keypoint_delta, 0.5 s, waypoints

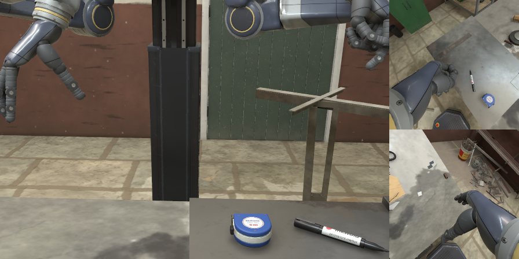R -253 185 665, 27 96 -9, -86 20 -46, 96, tips 15 -12 123, 21 106 124, 4 106 125, -13 107 122, -28 104 102. L 264 101 684, -39 89 -24, -90 -32 28, 0, tips 38 -83 86, 21 -81 125, 6 -34 84, -9 -31 75, -21 -38 54. Camera 404, 0 33 95, 100 -1 0

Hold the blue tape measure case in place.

R500500500480505489520495511i494500500m502437452r502434460l507436485 L500500500500500500500500500t500499500i500500500m500500500r500500499l500500500
